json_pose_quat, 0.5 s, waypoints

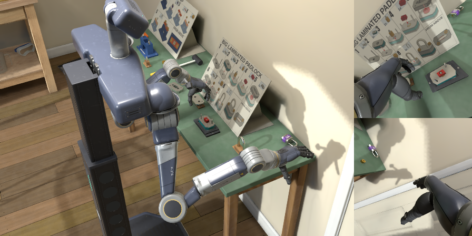R 496 -434 183, 50 -29 -82, 84 39 37, 96, tips 15 -12 123, 21 106 124, 4 106 125, -13 107 122, -28 104 102. L 415 179 103, 1 -1 -100, -100 -3 -1, 66, tips 15 -6 125, 23 -87 125, 6 -87 126, -10 -40 66, -21 -39 60. Base. Camera -299 -1254 1346, 30 71 -64, 90 -42 -5
{"right": {"position": [0.496, -0.434, 0.183], "rotation": [0.299, 0.550, 0.779, 0.028], "gripper": 0.096, "thumb": [0.015, -0.012, 0.123], "index": [0.021, 0.106, 0.124], "middle": [0.004, 0.106, 0.125], "ring": [-0.013, 0.107, 0.122], "little": [-0.028, 0.104, 0.102]}, "left": {"position": [0.415, 0.179, 0.103], "rotation": [0.000, -0.717, 0.697, -0.007], "gripper": 0.066, "thumb": [0.015, -0.006, 0.125], "index": [0.023, -0.087, 0.125], "middle": [0.006, -0.087, 0.126], "ring": [-0.010, -0.040, 0.066], "little": [-0.021, -0.039, 0.060]}, "base": [0.000, 0.000, 0.000]}

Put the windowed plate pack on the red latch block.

{"right": {"position": [0.496, -0.433, 0.183]}, "left": {"position": [0.414, 0.381, 0.102], "rotation": [-0.001, -0.775, 0.632, -0.001], "index": [0.023, -0.088, 0.125], "middle": [0.006, -0.088, 0.126]}}
